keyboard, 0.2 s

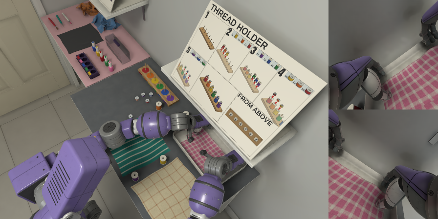R 301 1050 425, 15 98 10, 83 -18 53, 44, tips 15 16 125, 21 76 126, 4 75 126, -13 76 121. L 192 1043 590, 17 98 10, -84 20 -50, 50, tips 15 -14 124, 21 -79 125, 4 -80 126, -13 -80 122. Base. Camera 1081, 0 83 56, 100 0 0

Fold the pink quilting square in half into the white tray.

R> a3 r5 s3 middle 0 1 0 ring 0 1 0 L> a5 s1 e2 z4 thumb 0 2 0 index 0 -2 0 middle 0 -2 0 ring 0 -1 0
